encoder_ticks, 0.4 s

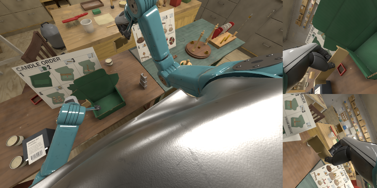R joints 40 13 -8 117 10 -107 -7, 518 -247 351, 19 -23 -96, 96 25 13, 0, tips 15 40 124, 21 53 125, 4 54 125. L joints 16 18 -45 121 -20 -98 41, 408 153 154, 11 27 -96, -99 -7 -13, 0, tips 15 -41 124, 22 -54 125, 4 -54 125. Torso joints 461. Base. Camera 80 -36 648, 38 -26 -89, -56 -83 0
2506,2194,1951,3382,2163,832,1973,0,15,40,124,21,53,125,4,54,125,2227,2255,1535,3428,1815,933,2513,0,15,-41,124,22,-54,125,4,-54,125,461,0,0,2048

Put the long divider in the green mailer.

2507,2194,1952,3382,2163,831,1973,0,16,53,119,20,43,121,4,49,123,2245,2095,1417,3312,1694,884,2567,0,17,-55,119,21,-45,122,4,-50,123,461,0,0,2048
